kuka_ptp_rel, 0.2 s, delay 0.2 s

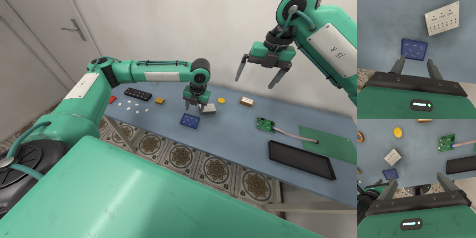R joints 89 24 -65 93 -90 115 -111, 587 -92 277, 0 0 -100, 0 -100 0, 110. L joints 81 34 -82 111 84 -95 76, 520 104 101, 1 1 -100, -1 -100 -1, 60. Torso joints 569. Camera 125 28 551, 55 23 -80, 37 -93 0

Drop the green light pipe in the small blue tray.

L: PTP_REL {A1 0.12, A2 0.02, A3 0.14, A4 0.05, A5 0.10, A6 -0.14, A7 0.05}
L: GRIP(109.8)
